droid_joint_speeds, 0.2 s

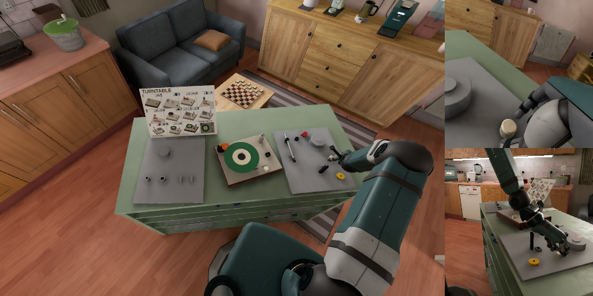R joints 6 71 83 -16 34, 723 -41 34, 20 32 -93, 84 -54 0, 22, tips 15 21 124, 15 72 125, 6 44 74. Torso joints 806. Base. Head 32 58. Camera -1 209 903, 45 28 -85, 53 -85 0

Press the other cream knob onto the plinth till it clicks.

[-0.02, 0.09, -0.08, 0.00, -0.01, 0.77, 0.000, 0.000, 0.000, 0.000, 0.000, 0.000, 0.000, 0.000, 0.000, 0.000, 0.000, 0.000, 0.00, 0.00, 0.00]
